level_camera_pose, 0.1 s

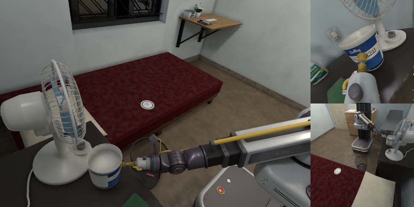R -40 556 359, -99 -2 -15, -15 24 96, 0. Camera 975, 8 62 78, 99 -14 0
R490639340401498485485524596000

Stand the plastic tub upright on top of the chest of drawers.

R490642340
